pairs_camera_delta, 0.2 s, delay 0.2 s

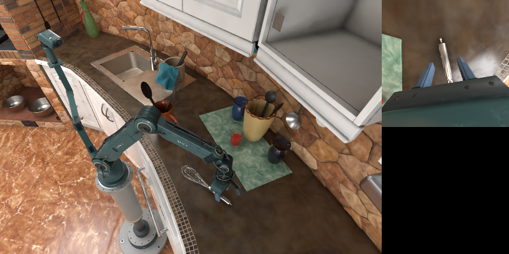R 136 287 918, 6 71 70, -62 57 -54, 56. Camera 921, 0 -69 -73

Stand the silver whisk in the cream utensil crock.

position x=+2 y=+25 z=+24 rotation rx=+0.0 ry=+0.0 rz=-0.1
